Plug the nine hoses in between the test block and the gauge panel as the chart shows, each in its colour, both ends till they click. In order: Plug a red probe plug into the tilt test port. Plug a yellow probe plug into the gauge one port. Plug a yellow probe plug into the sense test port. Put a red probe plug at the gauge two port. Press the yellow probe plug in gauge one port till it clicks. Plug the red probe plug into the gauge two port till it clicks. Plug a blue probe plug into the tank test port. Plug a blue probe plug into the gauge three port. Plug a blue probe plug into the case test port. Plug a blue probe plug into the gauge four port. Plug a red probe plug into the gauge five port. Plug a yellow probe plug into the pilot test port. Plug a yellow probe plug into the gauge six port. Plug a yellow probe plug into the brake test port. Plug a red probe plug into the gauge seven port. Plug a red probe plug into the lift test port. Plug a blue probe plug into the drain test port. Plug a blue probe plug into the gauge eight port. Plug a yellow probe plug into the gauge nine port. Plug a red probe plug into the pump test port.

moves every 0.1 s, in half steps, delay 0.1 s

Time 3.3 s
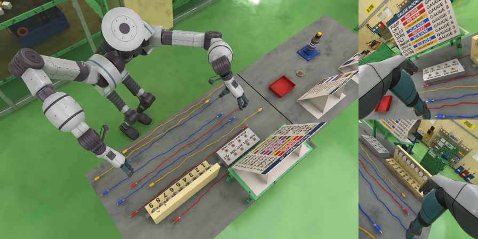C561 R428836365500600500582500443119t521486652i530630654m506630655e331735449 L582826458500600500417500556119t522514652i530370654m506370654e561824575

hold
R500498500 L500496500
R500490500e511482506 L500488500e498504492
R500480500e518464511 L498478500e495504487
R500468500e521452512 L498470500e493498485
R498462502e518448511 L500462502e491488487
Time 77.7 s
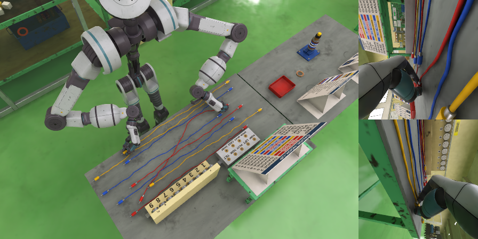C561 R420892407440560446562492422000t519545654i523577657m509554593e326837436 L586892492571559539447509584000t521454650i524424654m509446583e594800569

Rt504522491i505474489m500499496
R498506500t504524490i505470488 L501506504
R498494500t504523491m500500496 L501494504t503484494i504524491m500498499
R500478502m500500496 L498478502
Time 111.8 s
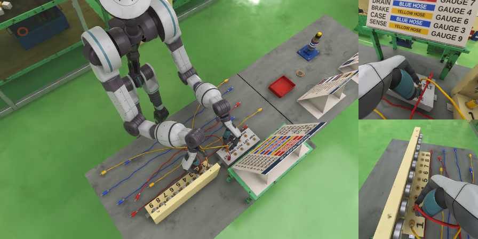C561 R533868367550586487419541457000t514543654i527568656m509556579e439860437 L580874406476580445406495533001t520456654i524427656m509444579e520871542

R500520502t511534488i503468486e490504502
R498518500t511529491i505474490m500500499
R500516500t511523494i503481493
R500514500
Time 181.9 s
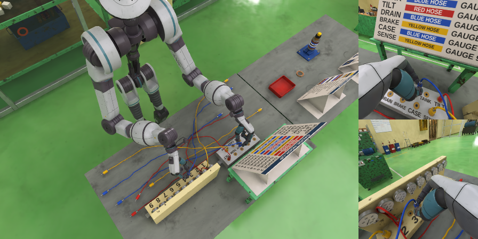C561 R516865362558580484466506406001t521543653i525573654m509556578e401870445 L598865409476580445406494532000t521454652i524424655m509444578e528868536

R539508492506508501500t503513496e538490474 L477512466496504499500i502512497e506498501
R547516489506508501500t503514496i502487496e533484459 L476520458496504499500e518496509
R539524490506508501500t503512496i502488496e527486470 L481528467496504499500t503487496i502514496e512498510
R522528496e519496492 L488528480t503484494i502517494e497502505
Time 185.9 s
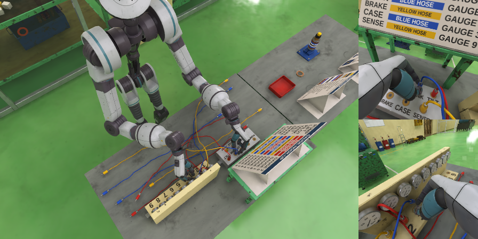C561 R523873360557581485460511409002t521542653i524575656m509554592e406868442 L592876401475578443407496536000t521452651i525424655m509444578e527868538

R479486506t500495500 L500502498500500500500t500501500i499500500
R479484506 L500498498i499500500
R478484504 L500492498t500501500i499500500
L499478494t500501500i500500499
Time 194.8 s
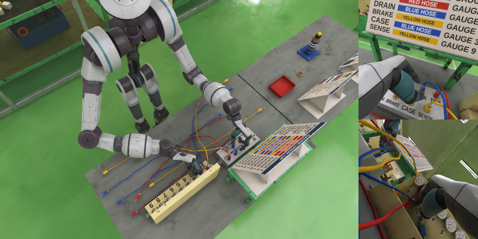C561 R532873362548544424563422494000t522546654i525568656m509555593e376848412 L594871405475578443407496536014t521466653i523418655m509446593e529868540

Rt499507499i500497499
Rt500509498i501492498m500500499
Rt501520494i503483494m500500496
Rt502528489i505474489
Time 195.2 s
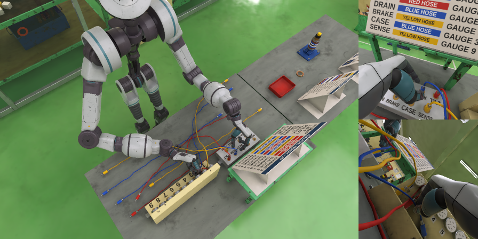C561 R533873362548544424563422494000t522546655i525566655m509555593e376848412 L594871405475578443407496536014t521466653i523418655m509446593e529868540

Rt503529488i506471487m500500496
R498498502500500502500m500500496
R491490514503500504500i505472488m500500496
R481478528505502507500m500500496
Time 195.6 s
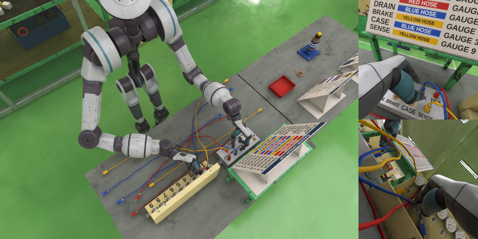C561 R532873362548544424563423494000t522550654i525565655m509555588e376848412 L594871405475578443407496536014t521466653i523418655m509446593e529868540

R475472538506502509500m500500496
R477472537506502509500m500500496
R484484523m500500496
Rm500500496
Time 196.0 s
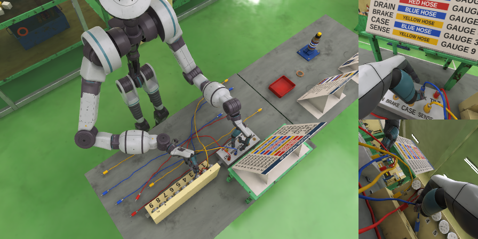C561 R528868368544550425567426491000t523550654i526565655m509555583e371846411 L594871405474578443407496536014t521466653i523418655m509446593e529868540

Rm500501497
hold
hold
hold
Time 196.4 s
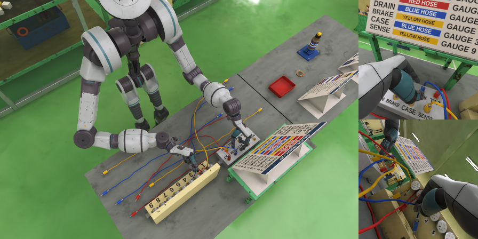C561 R527868369544550426568427490000t523550654i526565655m509556579e370846411 L594871405474578443407496536014t521466653i523418655m509446593e529868540

R484488513509502513500e490476478
R468480525519504525500e481456463
R457478529522506530500e477448456
R453492530525506532500
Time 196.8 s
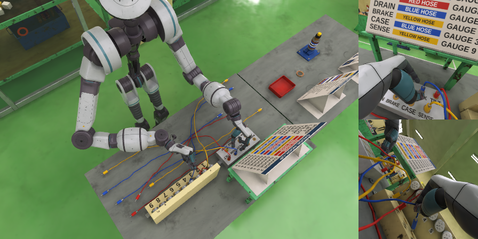C561 R524866372539558428573433485000t523550654i526565655m509556579e368841407 L594871405475578443407496536014t521466653i523418655m509446593e529868540

R452502526525506534500
R453504519525506534500
R456516515523506532500
R458530512523506532500t502527489
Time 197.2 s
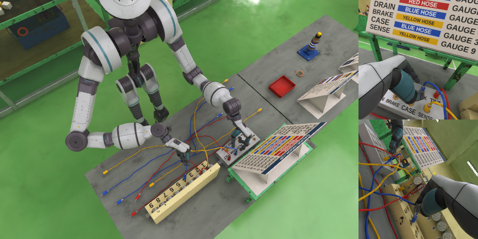C561 R514866377521575437584453473000t523550654i526565655m509556579e365833400 L594871405475578442407496536014t521466653i523418655m509446593e529868540

R463542509522504530500
R471550506522504528500e513484483
R479556508519504523500e516494489
R488554512514504518500e518506499
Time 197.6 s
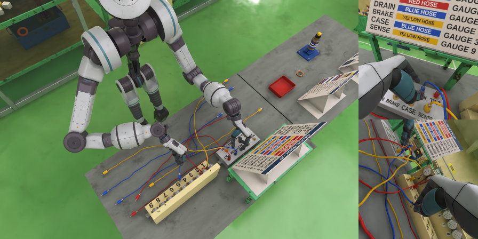C561 R505874380503586449591476465000t523550654i526565655m509556579e366829397 L594871405475578443407496536014t521466653i523418655m509446593e529868540

R498550519508502511500e516516507
R504544522e513520514
R507544525e511524516 L500500500
R507540523t502526489e509524517
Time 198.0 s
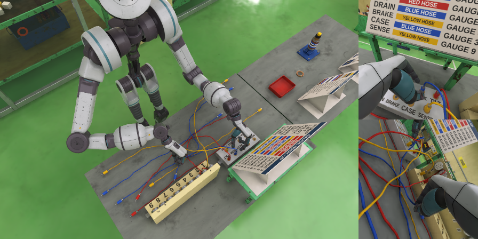C561 R504885383495589454592486462000t523550654i526565655m509556579e369831398 L594871405475578443407496536014t521466653i523418655m509446593e529868540

R503526516t501517493i503483493m500499503e506516511
R501510506t499498498i499502499m500498509
Rt499486499i498513500m500500510
Rt498484500i496519500m500500508
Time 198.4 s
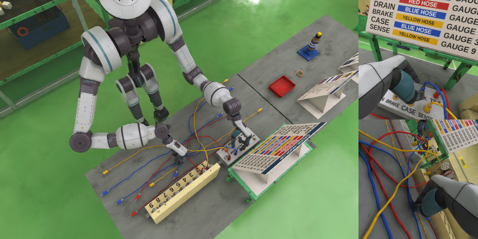C561 R505890386495589454592486462000t523549653i527565655m509555582e370835400 L594871405475578443407496536014t521466653i523418655m509446593e529868540

Rt499485500i496518499m500500507
Rt500487501i498508500
Ri500501500m500500502
R500498498t501493501m500500501
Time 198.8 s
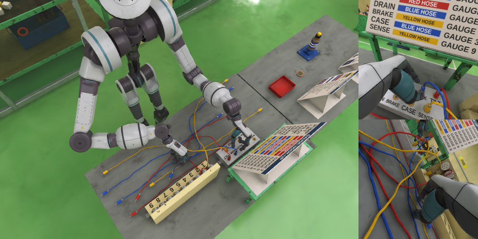C561 R505890387495589454592486462014t520534652i523584654m509554592e370835400 L594871405474578443407496536014t521466653i523418655m509446593e529868540

R497482494t502494501i500498500
R496462489t502496501
R495448485t501502500
R495452487t500505500
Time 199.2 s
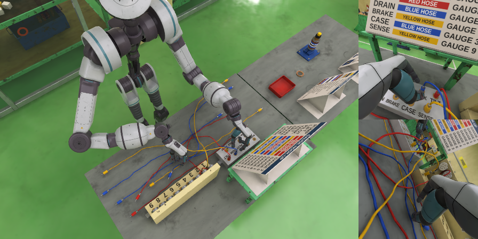C561 R504887385495589454592486462020t521528653i523582655m509554593e370833399 L594871405474578443407496536014t521466653i523418655m509446593e529868540

R497470493t500506500
hold
hold
hold
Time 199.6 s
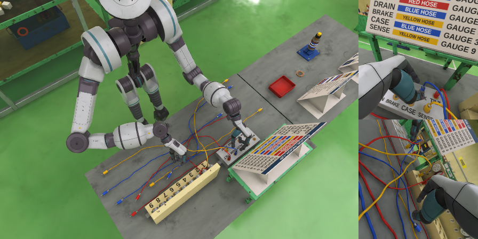C561 R504880384495589455592486462014t522533653i523582655m509554593e369831397 L594871405475578443407496536014t521466653i523418655m509446593e529868540

hold
hold
hold
hold
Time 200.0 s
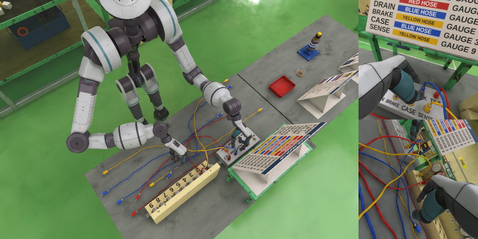C561 R504880384495589454592486462014t522534653i523582655m509554593e369831397 L594871405475578443407496536014t521466653i523418655m509446593e529868540

hold
hold
hold
hold
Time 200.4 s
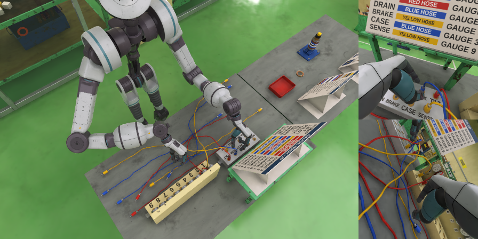C561 R504880384495589454592486462014t522534653i523582655m509554593e369831397 L594871405475578443407496536014t521466653i523418655m509446593e529868540

R488504482489506506500t500502500i501497500
R477510464480512514500t500502499e510500498
R469514455475514517500t500510498i501490498m500500497e514500497
R469512453475514519500t500502500i500498500m499500500
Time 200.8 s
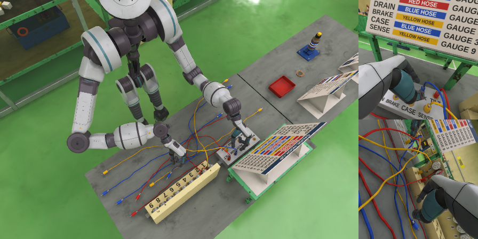C561 R501881380489585449591487460011t522535653i524580655m509554593e370831397 L594871405474578443407496536014t521466653i523418655m509446593e529868540

R467514455475514519500t500505499i500495499m500500499
R469512455473514519500t500497501i500504501m500500501
R469514455473512519500m500500501
R469518457475512519500
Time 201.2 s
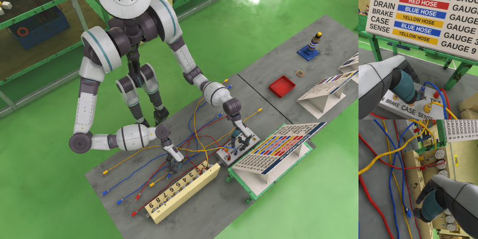C561 R494883370474573437588491453004t522540652i524575654m509554592e372832397 L594871405475578443407496536014t521466653i523418655m509446593e529868540

R475530464480510514500
R483542477487508509500e511512506
R492544489493504505500
R500532500
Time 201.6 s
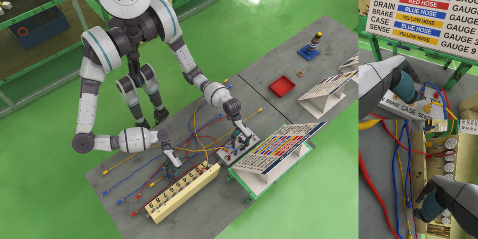C561 R489888362463561430585493448008t522538653i524579655m508554593e374834398 L594871405475578443407496536014t521466653i523418655m509446593e529868540

R505518513
R507506523
R510506531
R514506528i500499500
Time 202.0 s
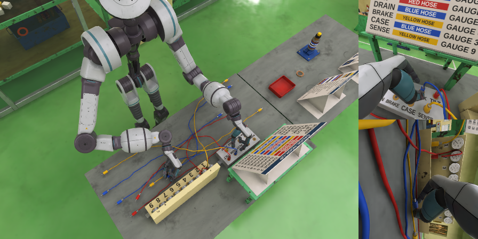C561 R489891364462560429585493448009t521538653i523579655m508554593e376836400 L594871405475578443407496536014t521466653i523418655m509446593e529868540

R510510520i500498500
R502514512t501502500i500497500
Rt501505500i501494500
Ri501492499
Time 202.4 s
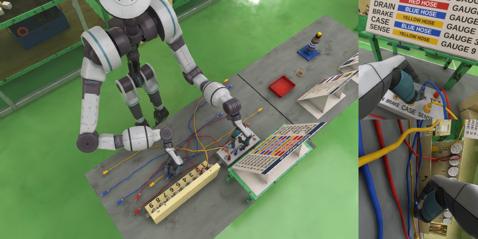C561 R491892368462559429585492448009t520538653i523580656m508554593e378838401 L594871405475578443407496536014t521466653i523418655m509446593e529868540

Rt502504500i502490499
Rt502505500i501494499
hold
R498512502t502505500
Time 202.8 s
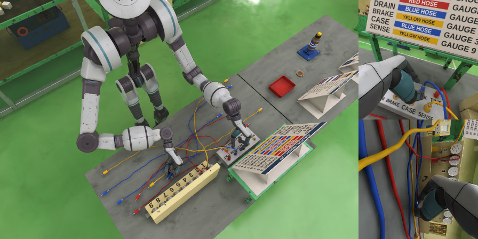C561 R491892368462559429585492448004t519542653i523579656m508554593e378838401 L594871405474578443407496536014t521466653i523418655m509446593e529868540

Rt502505500
Rt502505500
Rt502503500
Rt503509497i503484496m500500498
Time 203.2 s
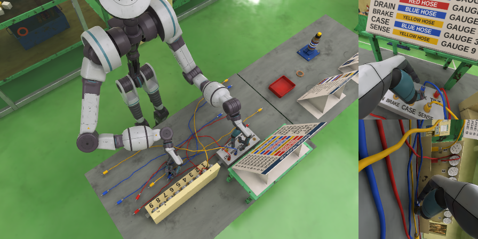C561 R490892368462559429585491448001t519546654i523580656m508554593e378838401 L594871405474578443407496536014t521466653i523418655m509446593e529868540

Rt503518493i504474492m500499496
R498510502t505524490i506467488
R498498502t504523491m500500496
R496488503m500500496
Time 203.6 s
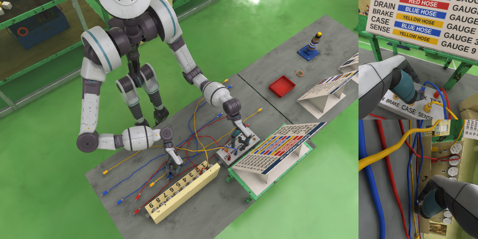C561 R491892368462559429585491448000t520549652i523579656m509554590e378838401 L594871405474578443407496536014t521466653i523418655m509446593e529868540

R499492504m500500496
Rm500500496
R500500500
Rm500500496
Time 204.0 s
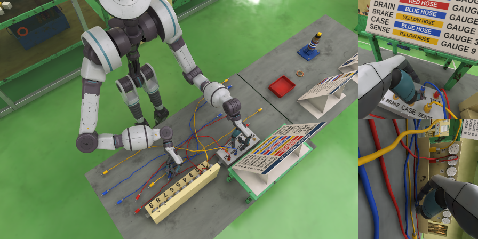C561 R490890368462560429585492448000t516550652i530575656m509554585e377838401 L594871405475578443407496536014t521466653i523418655m509446593e529868540

hold
Rm500500496
hold
Rm500501498
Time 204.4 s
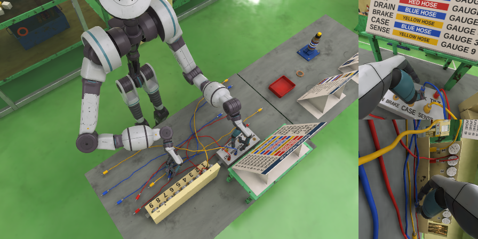C561 R490890368462560429585493448000t515550652i530574656m509554581e377838401 L594871405475578443407496536014t521466653i523418655m509446593e529868540

R495482507501502496500t508515495i497479492m500501498e495492495
R490446522504508487500t507509498i496486495e486488492
R488422531506514478500m500502499
R488426533511518471500t508513496i501483494
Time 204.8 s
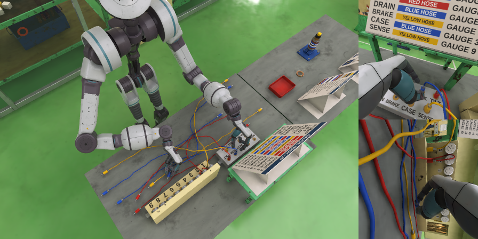C561 R490885370463562431584490446000t515548652i526575656m509555578e376836400 L594871405475578443407496536014t521466653i523418655m509446593e529868540

R490440531512520469500t507517494i502480493m500501500
R493446526512522467500t507520493i503478492
R496450523512522467500t507523492i503476491e496510511
R498454523512522469500t507525491i504474490e498512511
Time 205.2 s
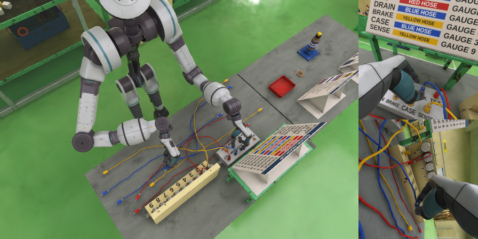C561 R488872376469574441572478435000t517546653i524574656m509556578e373837402 L594871405474578442407496536014t521466653i523418655m509446593e529868540

R498458521512522469500t507526490i504473489e500514512
R500464520512522469500
R501466518512522467500t507523492i504475491
R505470515512520467500t508524492i504474490
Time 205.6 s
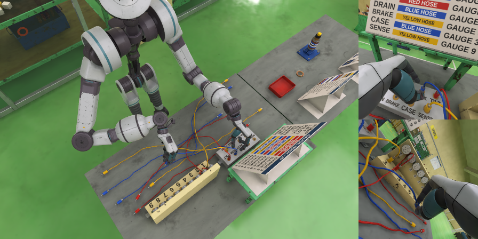C561 R488864381479585452555470423000t516546653i524574656m509556578e372840404 L594871405474578443407496536014t521466653i523418655m509446593e529868540

R506474511512520469500t507518495i503480493
R508480509512520469500t506512497i501486495
R511482506512522469500e508522523
R513486506512522467500e508522523
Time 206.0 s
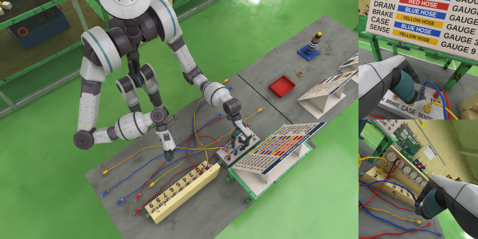C561 R490859384494592462536467413000t516546653i524574656m509556578e372844409 L594871405474578443407496536014t521466653i523418655m509446593e529868540

R513488502512522467500
R515496501514520469500t506514496i503484495
R515496495514520469500t505513496i502486496
R518498490514520469500
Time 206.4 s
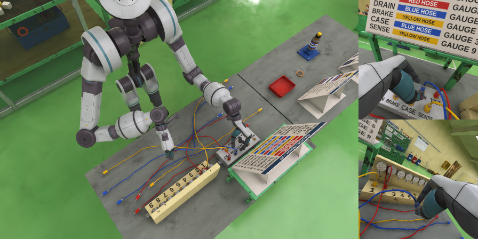C561 R493856385510595471515470406000t517545653i524574656m509556578e374849414 L594871405474578443407496536014t521466653i523418655m509446593e529868540

R520504486514520469500t505516495i503483494
R523506481514522469500t504513496i502485495e512524530
R524508479514522469500t505516495i503483494e514522530
R526510475514522469500t505514496i502485495e516524531
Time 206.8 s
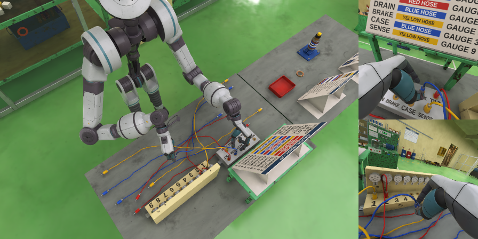C561 R498857383528594479496479402000t517545653i525574656m509556578e376855421 L594871405474578443407496536014t521466653i523418655m509446593e529868540

R527516472514520469500t505516496i503484495e517528535
R528516468514522469500t505518495i502481494e521526533
R529516462514522469500t505521493i502479492
R532518457514522469500t505519494i502480493
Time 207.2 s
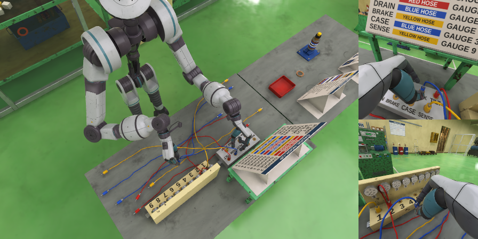C561 R504859377545588483478493403000t516546653i525574656m509556578e380860427 L594871405474578443407496536014t521466653i523418655m509446593e529868540

R535524450511518473500t506520493i504478492
R538524444507512484500t507523492i504476491e535508503
R536520446505506493500t508525491i505474490e534498487
R528516456t508526490i505473489
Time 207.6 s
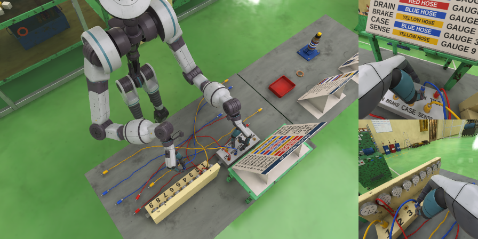C561 R512863368558580484466506406000t515546653i524574656m509556578e387863432 L594871405475578443407496536014t521466653i523418655m509446593e529868540

R517512474
R506504489t508525491
Rt510521493i497477490
Rt511514496i495483493
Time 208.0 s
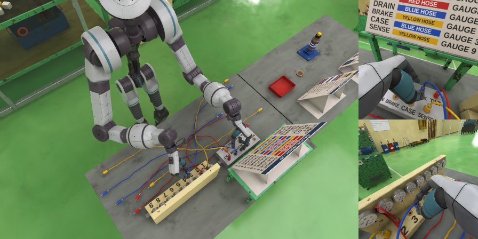C561 R516865361558580485465508407000t512549651i532572656m509556578e391862429 L594871405475578443407496536014t521466653i523418655m509446593e529868540

Rt513509499i496488496
Rt514511498
Rt511514497i502488496
Rt507515496
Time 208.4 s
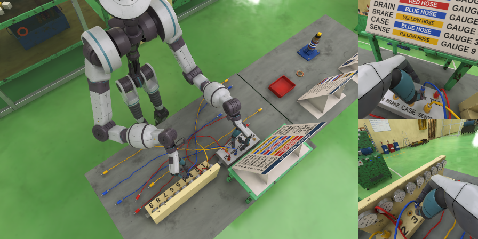C561 R516865361558580484465507407000t517545654i524574656m509556578e391862429 L594871405475578443407496536014t521466653i523418655m509446593e529868540

hold
Rt503515496
hold
hold
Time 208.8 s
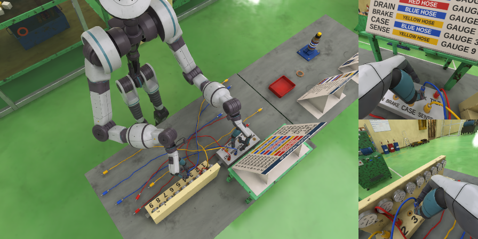C561 R516865361558580484465507407000t519545654i524574656m509556578e391862429 L594871405475578443407496536014t521466653i523418655m509446593e529868540

hold
hold
Rt502514495i502486496
hold
hold
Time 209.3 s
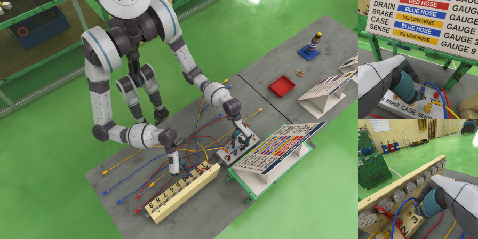C561 R516865361558580484465507407000t519545654i524574656m509556578e391862429 L594871405475578443407496536014t521466653i523418655m509446593e529868540

hold
hold
hold
hold
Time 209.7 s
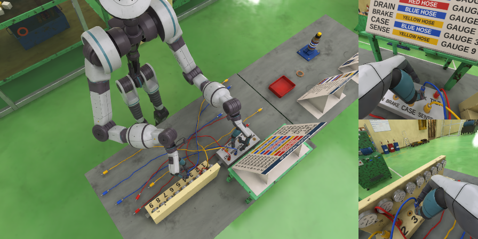C561 R516865361558580484465507407000t517545653i524574656m509556578e391862429 L594871405475578443407496536014t521466653i523418655m509446593e529868540

hold
R522504496507506503500
R544508494512512508500
R554516494512514510500t503515496i502484495
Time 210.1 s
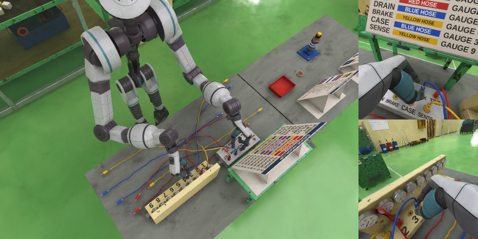C561 R518866361557581485463509408000t517545653i524574656m509556578e393863429 L594871405475578443407496536014t521466653i523418655m509446593e529868540

R546524493510512510500t504517495i503482494
R524528495t503515496i502484495
R508522498502504502500i502485495e510500500
R498514500t505517495i502482494
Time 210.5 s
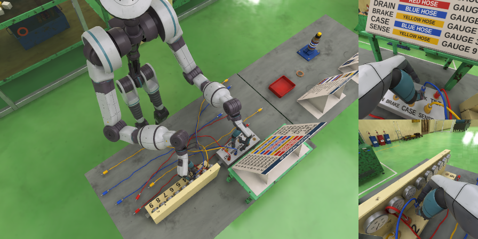C561 R526871360551585487456513411000t516546653i524574656m509556578e408862429 L594871405474578443407496536014t521466653i523418655m509446593e529868540

Rt505513496i502486495
R500500500
hold
hold
